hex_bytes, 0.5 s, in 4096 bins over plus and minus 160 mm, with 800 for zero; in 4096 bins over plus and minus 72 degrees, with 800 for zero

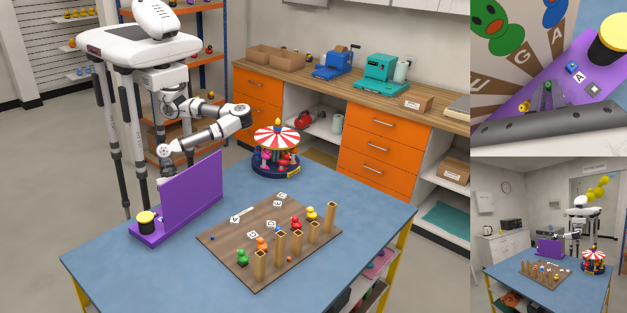R -239 926 1151, 23 78 -58, -93 0 -36, 13. Base. Camera 1846, 0 52 86, 100 0 0

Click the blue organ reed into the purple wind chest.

8168007E8800800800C8A800800800
